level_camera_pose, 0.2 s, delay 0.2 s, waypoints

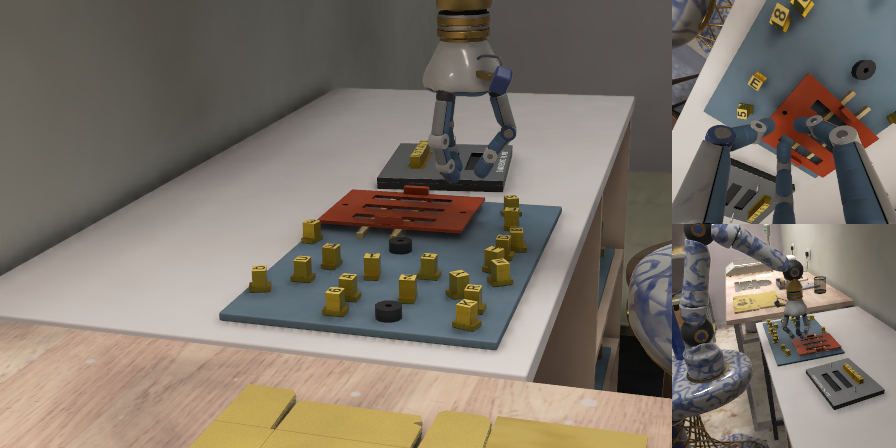R 138 318 1200, 0 100 0, -99 0 17, 25, tips 0 -20 146, 19 11 147, -18 10 146. Base. Camera 395, -1 31 95, 100 3 0
R535580550500600500401500517025t500500500i500500500m500500500 B500500500

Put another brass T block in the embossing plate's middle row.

R537580519500600500400500494025m500500499
